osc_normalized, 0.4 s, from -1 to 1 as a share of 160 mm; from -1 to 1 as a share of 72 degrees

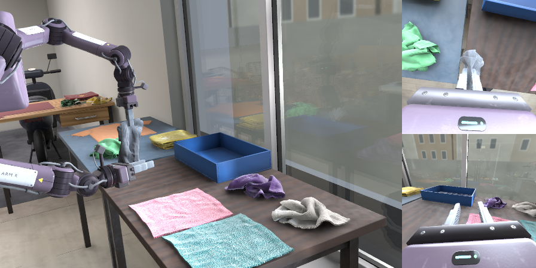R 435 -171 146, 98 19 0, 19 -97 14, 42. L 535 272 191, 0 0 -100, 6 -100 0, 8. Base. Camera 46 -1353 544, 44 87 -25, 88 -47 -8

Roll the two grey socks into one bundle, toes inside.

[0.000, 0.000, 0.000, 0.000, 0.000, 0.000, 0.24, 0.018, -0.063, -0.209, 0.000, -0.005, -0.034, 0.92, 0.000, 0.000, 0.000]
